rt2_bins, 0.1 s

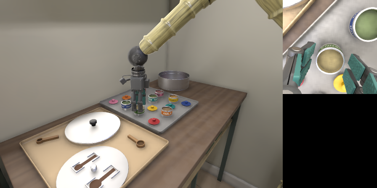R 811 -84 52, -1 0 -100, 17 -99 0, 63. Base. Camera 547 554 408, 34 -85 -40, -93 -36 -1

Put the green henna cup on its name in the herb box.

0 128 128 127 128 128 128 112 128 128 128
